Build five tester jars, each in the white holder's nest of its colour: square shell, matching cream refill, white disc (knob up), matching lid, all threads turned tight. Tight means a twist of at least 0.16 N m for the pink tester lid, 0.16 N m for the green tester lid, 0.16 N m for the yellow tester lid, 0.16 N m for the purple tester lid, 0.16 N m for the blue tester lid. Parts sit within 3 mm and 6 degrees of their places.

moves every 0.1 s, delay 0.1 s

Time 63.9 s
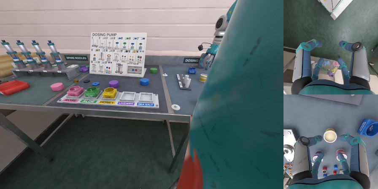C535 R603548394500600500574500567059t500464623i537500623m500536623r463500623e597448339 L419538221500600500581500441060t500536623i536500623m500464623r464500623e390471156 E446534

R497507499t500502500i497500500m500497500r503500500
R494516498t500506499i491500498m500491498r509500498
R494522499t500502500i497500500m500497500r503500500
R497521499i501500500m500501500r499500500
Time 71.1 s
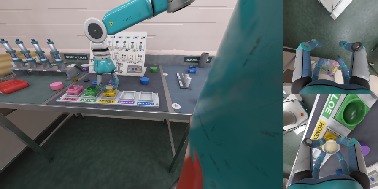C535 R463555346500600500531500595040t500474622i527500623m500528623r473500623e530475357 L419536221500600500581500441060t500536623i536500623m500464623r464500623e391470156 E446534

R500498500500498500500t500499500i501500500m500501500r499500500
R500498500t500497500i503500500m500503500r497500500
R501494500500500500500t500496500i504500500m500504500r496500500
R503488501500502500500
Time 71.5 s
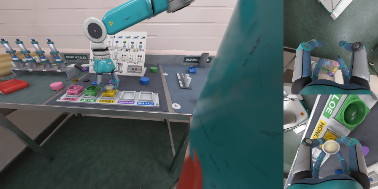C535 R463554346500600499530501595046t500471623i530500623m500531623r470500623e530474357 L419536221500600500581500441060t500536623i536500623m500464623r464500623e391470156 E446534

R510482508t500497500i503500500m500502500r497500500
R521479517
R535481529t500498500
R545486537r499500500
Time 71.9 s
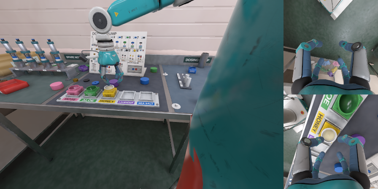C535 R469548352500600500531501595051t500468623i532500624m500533623r468500623e535471359 L419536221500600500581500441060t500536623i536500623m500464623r464500623e391470156 E446534

R550490541t500499500
R551493541i501500500
R551495542
R551496542e534486494
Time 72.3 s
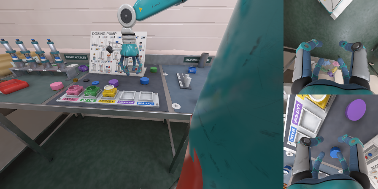C535 R492544372500600499531501595052t500467623i533500624m500533623r467500623e559464359 L419536221500600500581500441060t500536623i536500623m500464623r464500623e391470156 E446534

R551496542e530487493
R549495542
R551495543
R551496542
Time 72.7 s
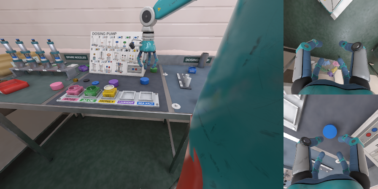C535 R514543390499600499531501595052t500467623i533500624m500533623r467500623e571460356 L419536221500600500581500441060t500536623i536500623m500464623r464500623e391470156 E446534

R550496541
R550496542501500499500
R551499542
R548505539
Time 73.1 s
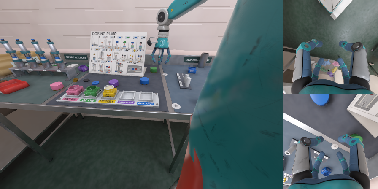C535 R535542409500600500532500595052t500467623i533500624m500533623r467500623e575461355 L419536221500600500581500441060t500536623i536500623m500464623r464500623e391470156 E446534

R535514528
R521521517
R509517508
R503508502
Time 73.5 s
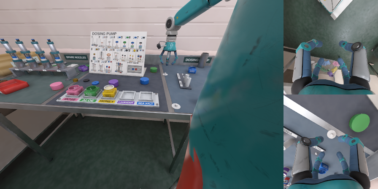C535 R546549417500600500531500595052t500467623i533500624m500533623r467500623e572468356 L419536221500600500581500441060t500536623i536500623m500464623r464500623e391470156 E446534

R500502499
hold
hold
hold
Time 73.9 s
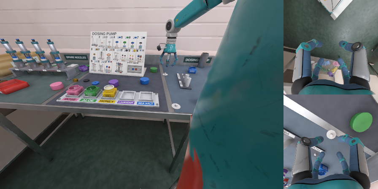C535 R546550417500600500531500595052t500467623i533500624m500533623r467500623e572468356 L419536221500600500581500441060t500536623i536500623m500464623r464500623e390470156 E446534

R499504499500496500500t500508500i491500500m500492500r509500500
R497509498500493500500t500512500i487500500m500488500r513500500
R496512498500493500500t500512500i487500499m500488500r513500499
R497511499500494500500t500504500i496500499m500496500r504500499
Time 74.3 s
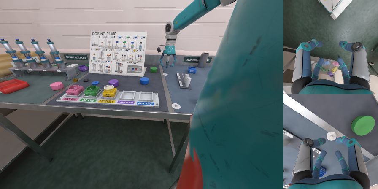C535 R545554417500600500524500597032t500478623i523500624m500523623r477500624e571470356 L419536221500600500581500441060t500536623i536500623m500464623r464500623e390470156 E446534

R498511499500495500500t500504498i492500497m500493497r508500497
R499511499500497500500t500503500i497500500m500496500r503500500
R500512499500498500500t500502499i498500499m500497499r502500499
R500512500t500504499i495500498m500494498r505500498
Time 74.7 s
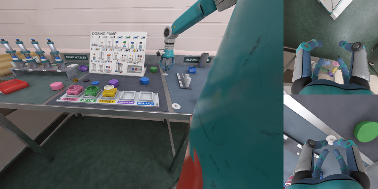C535 R544559417500600500519500598024t500482622i518500622m500518622r482500622e569474357 L419536221500600500581500441060t500536623i536500623m500464623r464500623e390470156 E446534

R501512500t500499500i500500501m500500501r499500500
R500512499t500502500i496500499m500496499r504500499
R501511499t500504499i493500498m500494498r506500498
R500511499t500498501i501500501m500501501r498500502
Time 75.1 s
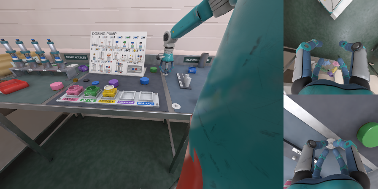C535 R544565417500600500519500598017t500484622i514500621m500514621r486500621e567477357 L419536221500600500581500441060t500536623i536500623m500464623r464500623e391470156 E446534

R501507500t500501500i497500500m500497500r501500500
Rt500499501i504500502m500503502r497500502
Rt500501499i498500499m500498499r502500499
Rt500504498i493500497m500493497r507500497
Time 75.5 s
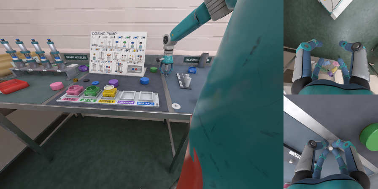C535 R544567417500600500519500598016t500484622i514500622m500514622r485500622e567479357 L419536221500600500581500441060t500536623i536500623m500464623r464500623e391470156 E446534

Rt500506498i491500496m500491496r509500496
R500498499t500506498i492500496m500492496r508500496
R500497499500499500500i493500497r507500497
R500497500500498500500i493500496m500493496
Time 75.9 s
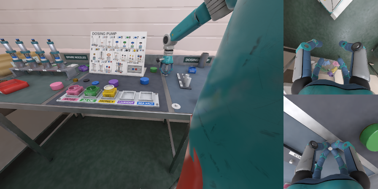C535 R544567417500600500518500598008t500488620i510500620m500510620r489500620e567479357 L419536221500600500581500441060t500536623i536500623m500464623r464500623e391470156 E446534

R500498500500498501500
R500498499500498501500
R501498499500499500500m500494497
R501497500500501500500
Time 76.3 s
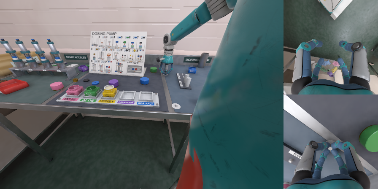C535 R544566417500600500515500599008t500488620i510500620m500510620r489500620e567479357 L419536221500600500581500441060t500536623i536500623m500464623r464500623e390470156 E446534

R501496500500503500500
R500490500500503500500
R500483499
R496472496e507477499
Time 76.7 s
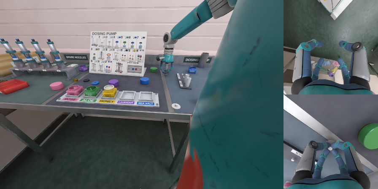C535 R544563417500600500519500598008t500488620i510500620m500510620r489500620e568476357 L419536221500600500581500441060t500536623i536500623m500464623r464500623e391470156 E446534

R489465490r507500496
R475467478
R462476466
R455484461
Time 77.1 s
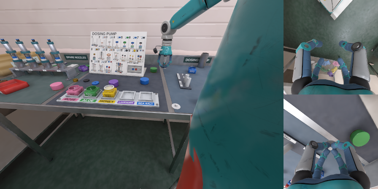C535 R533551408500600500519500598008t500488620i510500620m500510620r489500620e572465356 L419536221500600500581500441060t500536623i536500623m500464623r464500623e390470156 E446534

R454487460
R453489459
R453489458
R453490458
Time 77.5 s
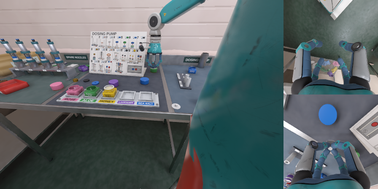C535 R513546390500600500518500598008t500488620i510500620m500510620r489500620e570462356 L419536221500600500581500441060t500536623i536500623m500464623r464500623e390470156 E446534

R453490459
R452491459e472500506
R453491459i493501497
R452490458i493501497
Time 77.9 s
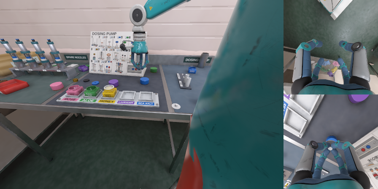C535 R493542372500600500518500598008t500488620i510500620m500510620r489500620e559462358 L419536221500600500581500441060t500536623i536500623m500464623r464500623e390470156 E446534

R453490459i493501497
R453491458i493501496r507501496
R454494459i493501496r507501496
R459502463i493501496r507501496
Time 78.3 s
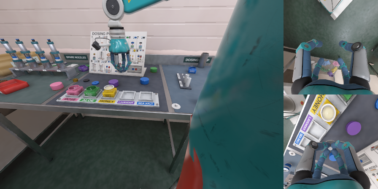C535 R473539355500600500519500598008t500488620i510500620m500510620r489500620e542465359 L419536221500600500581500441060t500536623i536500623m500464623r464500623e391470156 E446534

R465510469i493501496r507501496
R480517482i493501496r507501496
R493519493i493501496r507501496
R501513499i493501496r507501496
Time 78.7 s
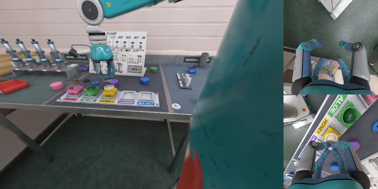C535 R463546346501600500519500598008t500488620i510500620m500510620r489500620e531470358 L419536221500600500581500441060t500536623i536500623m500464623r464500623e391470156 E446534

R501505500i493501496r507501496
Ri493501496r507501496
Rt500504498i493501496r507501496
Ri493501497r507501497
Ri493501497r507501497
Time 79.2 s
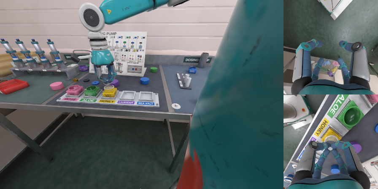C535 R463547346500600500519500598008t500488620i510500620m500510620r489500620e531471358 L419536221500600500581500441060t500536623i536500623m500464623r464500623e391470156 E446534

R501499500i493501496r507501496
R501503501i493501496r507501496
R500508502i493501496r507501496
R500511501i493501496r507501496e496504499
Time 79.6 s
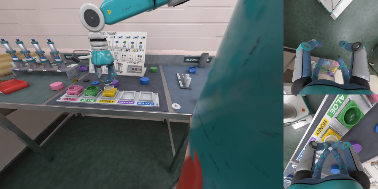C535 R463549347500600500519500598008t500488620i510500620m500510620r489500620e531472358 L419536221500600500581500441060t500536623i536500623m500464623r464500623e391470156 E446534

R501511500i493501496r507501496e496503499
R501509499i493501496r507501496
R501507499i493501496r507501496
R500503500i493501496r507501496
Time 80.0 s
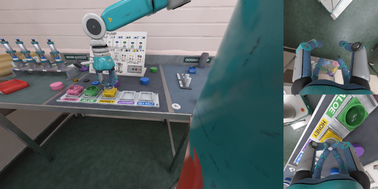C535 R463553347500600500519500598008t500488620i510500620m500510620r489500620e530473357 L419536221500600500581500441060t500536623i536500623m500464623r464500623e391470156 E446534

R500500500i493501496r507501496
Ri493502496r507502496
Ri493502496r507502496
Rt500503499i495501498m500496498r505501498
Rt500501499i498500499m500498499r502500499
R501499500500499500500t500499500i501500500m500501500r499500500
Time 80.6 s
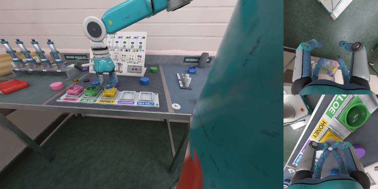C535 R463554347500600500519500598008t500488621i510500621m500510620r489500620e529474357 L419536221500600500581500441060t500536623i536500623m500464623r464500623e391470156 E446534

R501499500500498500500t500498500i502500500m500502500r498500500
R501498500t500497500i503500500m500503500r497500500
R500493499t500496500i504500500m500504500r496500500
R501488499500502500500t500492501i509500501m500510501r492500501
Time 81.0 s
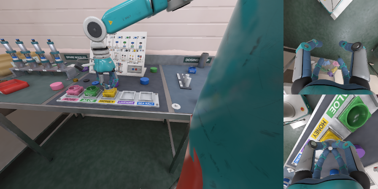C535 R463554347500600500517500599015t500485621i513500621m500513620r486500620e529474357 L419536221500600500581500441060t500536623i536500623m500464623r464500623e391470156 E446534

R504481498t500492502i510500502m500510502r491500502
R507475496t500494502i508500502m500508502r492500502
R510473494t500496501i505500501m500505501
R512474494i503500501m500503501r497500501
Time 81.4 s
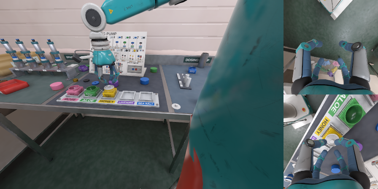C535 R465545345500600500519500598033t500477623i523500623m500523622r477500622e533469358 L419536221500600500581500441060t500536623i536500623m500464623r464500623e391470156 E446534

R513475494
R512476494
R508484496
hold
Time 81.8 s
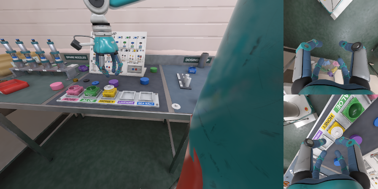C535 R470536344500600500519500598035t500476623i524500623m500524623r476500623e538464359 L419536221500600500581500441060t500536623i536500623m500464623r464500623e390470156 E446534

R501499500500500500500
R500499500
B501500501
B506500506
B515500516
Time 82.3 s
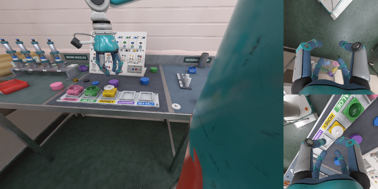C535 R470536344500600500519500598035t500476623i524500623m500524623r476500623e537464359 L419536221500600500581500441060t500536623i536500623m500464623r464500623e390470156 E446534

B527501528
R498500500 B538502539
R497500500 L498500500 B547503548
B554504553
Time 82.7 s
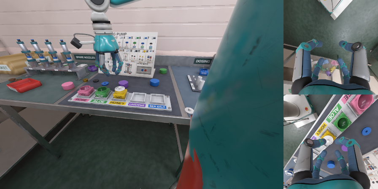C535 R470536343500600500519500598035t500476623i524500623m500524623r476500623e538464359 L419536221500600500581500442060t500536623i536500623m500464623r464500623e390471156 E446534

B561505555
L499499500 B566507556
B567508556
B567509552
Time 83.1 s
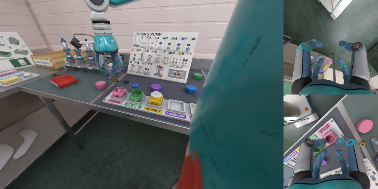C535 R470536343500600500519500598035t500476623i524500623m500524623r476500623e530464362 L419536221500600500581500442060t500536623i536500623m500464623r464500623e390470154 E446534

B564510541
B558511534
B552512528
B543513519
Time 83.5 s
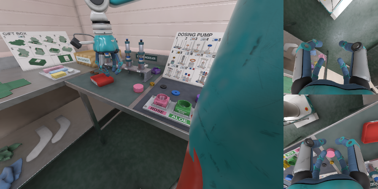C535 R470536343500600499519500598035t500476623i524500623m500524623r476500623e534464360 L419536221500600500581500441060t500536623i536500623m500464623r464500623e390470155 E446534

B534514510
R504498499 L502498499 B522515500
B511516489
hold
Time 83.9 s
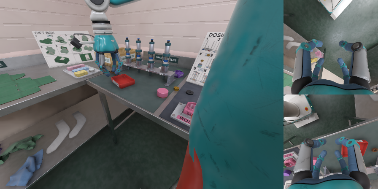C535 R470536343501600499519500598035t500476623i524500623m500524623r476500623e540463358 L419536221500600500581500441060t500536623i536500623m500464623r464500623e391470156 E446534

hold
hold
hold
L500499500
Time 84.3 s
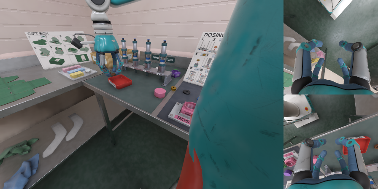C535 R470536343500600500519500598035t500476623i524500623m500524623r476500623e538464359 L419536221500600500581500441060t500536623i536500623m500464623r464500623e390470156 E446534

hold
hold
hold
R501496500t500499500i502500500m500502500r498500500 B500500500
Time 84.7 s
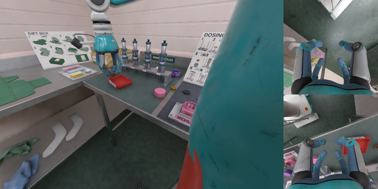C535 R470536344500600500519500598035t500476623i524500623m500524623r476500623e538464359 L419536221500600500581500441060t500536623i536500623m500464623r464500623e391470156 E446534

R506484503500504500500t500490500i510500500m500510500r490500500
R513471508500509501500t500487500i513500500m500513500r487500500
R527466519501519501500m500511500r489500500
R540467528500527500500t500495500
